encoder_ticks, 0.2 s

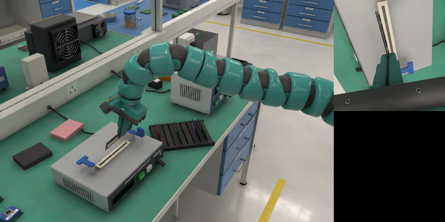R joints 51 34 -19 3 0 -33 -59, 776 -479 182, 19 -17 -97, 70 -66 26, 3. Torso joints 638. Camera 827 358 797, -19 -82 -55, -98 22 1
2625,2433,1832,2086,2045,1672,1374,3,638

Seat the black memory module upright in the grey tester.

2576,2423,1857,2081,2010,1687,1384,0,640
